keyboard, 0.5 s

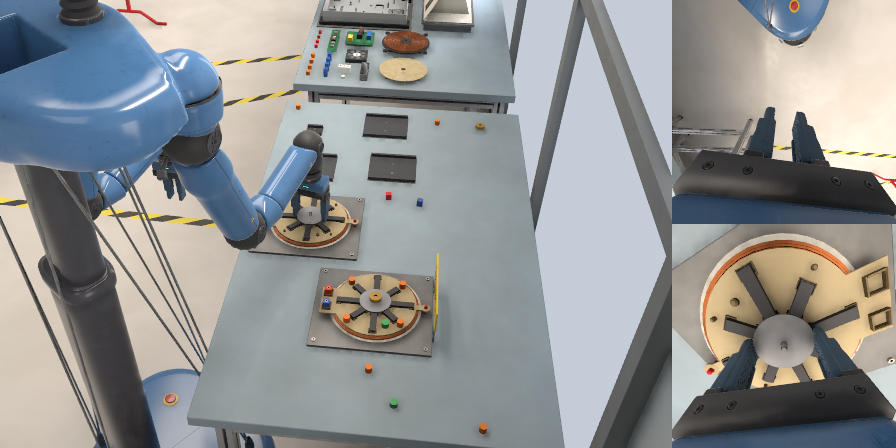R -70 1268 1532, 0 100 0, -93 0 36, 73. L -457 1283 1635, 0 100 0, -97 0 24, 25. Base. Camera 2174, 0 65 76, 100 0 0

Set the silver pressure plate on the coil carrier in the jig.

R> r1 z13
